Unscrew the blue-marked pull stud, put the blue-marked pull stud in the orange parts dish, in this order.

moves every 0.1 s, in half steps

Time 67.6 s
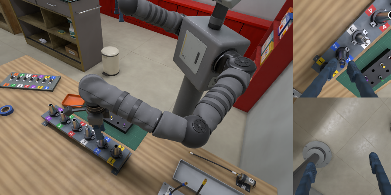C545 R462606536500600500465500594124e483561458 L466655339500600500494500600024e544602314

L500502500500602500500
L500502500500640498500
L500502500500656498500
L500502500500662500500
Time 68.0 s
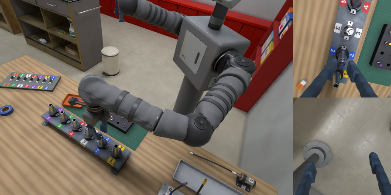C545 R462606536500600500465500594124e483561458 L466655339500600500554500584024e544598313

L500502500500664500500
L500502500500664500500
L500502500500664500500
L500502500500664500500
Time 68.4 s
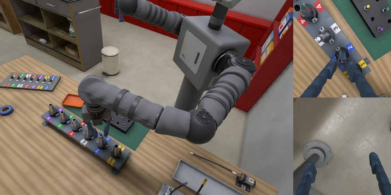C545 R462606536500600500465500594124e483561458 L466655339500600500599500511024e545593312

L500502500500664500500
L500500500500664500500
L500500500500664500500
L500500500500664500500
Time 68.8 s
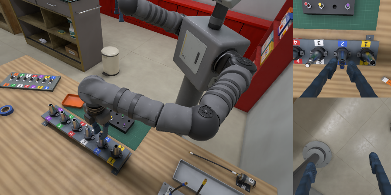C545 R462606536500600500465500594124e483561458 L466656339500600500571500429024e545589312

L500500500500664500500
L500500500500664500500
L500500500500664500500
L500500500498664500500
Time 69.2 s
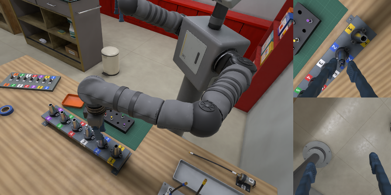C545 R462606536500600500465500594124e483561458 L466656339500600500489500401024e545585313

L500500500498664500500
L500498500500664500500
L500500500500664498500
L500500500500666498500
